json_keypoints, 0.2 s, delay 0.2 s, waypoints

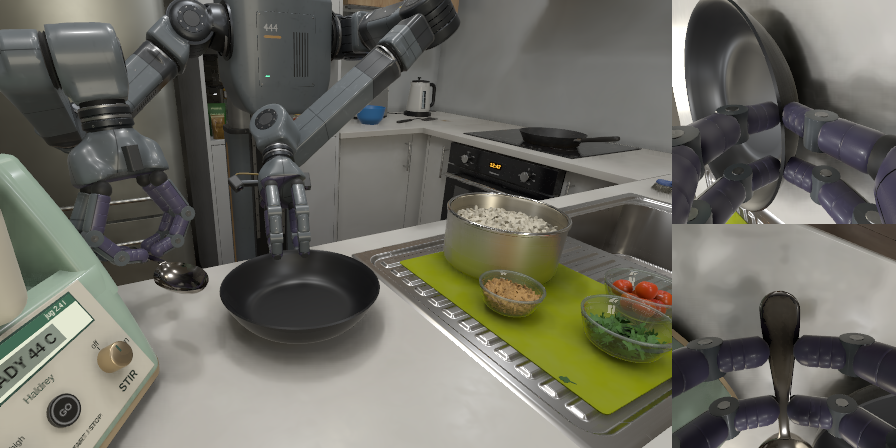R 637 -417 977, 22 8 -97, -35 94 0, 14, tips 22 -18 155, 22 16 156, -22 11 156, -22 -13 156. L 638 -203 945, 76 -20 -62, -60 16 -78, 0, tips 22 6 174, 22 -12 176, -22 -10 176, -22 8 175. Camera 1194 -420 1244, -81 44 -39, 47 88 3
{"right": {"points": [611.5, -426.9, 1094.0, 643.4, -433.0, 977.3, 631.5, -401.2, 977.3], "thumb": [22.1, -17.6, 155.5], "index": [22.1, 15.5, 155.5], "middle": [-22.1, 10.7, 156.3], "ring": [-22.1, -12.8, 156.3]}, "left": {"points": [546.6, -179.6, 1019.7, 631.7, -201.6, 937.5, 643.7, -204.8, 953.2], "thumb": [22.3, 6.4, 174.2], "index": [22.1, -11.5, 175.6], "middle": [-22.1, -10.1, 175.5], "ring": [-22.1, 8.0, 174.9]}}

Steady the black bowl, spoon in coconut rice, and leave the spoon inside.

{"right": {"points": [595.6, -389.8, 1145.9, 616.5, -389.4, 1027.3, 606.3, -372.1, 1027.3], "thumb": [22.1, -15.2, 154.7], "index": [22.1, 11.7, 154.0], "middle": [-22.1, 6.9, 154.0], "ring": [-22.1, -7.9, 153.9]}, "left": {"points": [548.6, -179.8, 1020.4, 632.5, -201.4, 936.7, 644.9, -204.7, 952.5], "thumb": [22.1, -14.1, 162.0], "index": [22.1, 23.3, 155.7], "middle": [-22.1, 24.9, 154.4], "ring": [-22.1, -24.8, 155.0]}}
